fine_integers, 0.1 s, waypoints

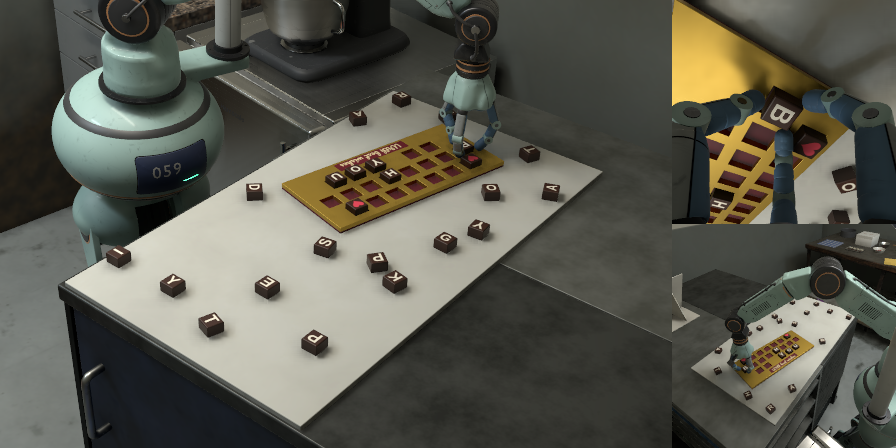R 417 448 957, -1 2 -100, 100 9 -1, 39, tips 0 -28 146, 24 14 146, -23 13 146. Base. Camera 1744 -713 1962, -69 46 -56, 54 84 3
41664,44836,95682,-21072,-23030,-141,3881,0,-2784,14627,2367,1369,14636,-2348,1339,14601,0,0,0

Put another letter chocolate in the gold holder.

41667,44831,97123,-21032,-23192,-20,3923,0,-2791,14623,2374,1386,14630,-2397,1375,14612,9,53,-1
